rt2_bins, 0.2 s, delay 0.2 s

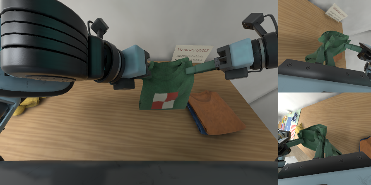R 447 -164 1038, 38 66 -65, 44 -74 -50, 6. L 425 -19 1038, 51 -56 -65, -27 -82 50, 7. Base. Head 0 52. Camera 213 0 1226, 62 0 -79, 0 -100 0

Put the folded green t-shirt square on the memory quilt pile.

0 128 128 128 128 128 128 240 128 128 128 128 128 128 240 122 100 129 128 128
